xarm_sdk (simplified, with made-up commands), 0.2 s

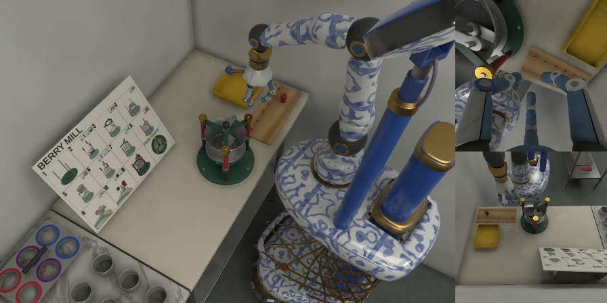R 390 13 195, 0 1 -100, 11 -99 -1, 38, tips 0 -27 146, 24 14 147, -23 13 147. Base. Camera -158 788 1222, 38 -44 -82, -75 -66 1
arm.set_servo_cartesian([390.5, 13.5, 194.9, -179.4, -0.3, 6.4])
arm.set_gripper_position(229)
arm.move_thumb(0.0, -27.2, 146.4)
arm.move_index(23.8, 13.6, 146.7)
arm.move_middle(-23.3, 13.3, 147.0)
base.move(0.0, 0.0, 0.0)

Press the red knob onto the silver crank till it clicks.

arm.set_servo_cartesian([392.2, -24.9, 161.7, -179.8, -0.5, 6.4])
arm.move_thumb(0.0, -26.9, 147.2)
arm.move_index(23.9, 13.6, 146.7)
arm.move_middle(-23.6, 13.4, 147.1)
base.move(0.0, -0.1, 0.0)
